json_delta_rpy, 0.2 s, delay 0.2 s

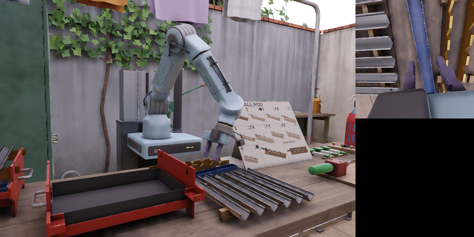R 530 30 71, 6 -37 -93, -99 -15 0, 40. Camera 1198 -473 295, -88 46 -10, 46 89 2

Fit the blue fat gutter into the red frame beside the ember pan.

{"arm": {"position": {"x": -0.3, "y": -0.2, "z": -1.0}}}
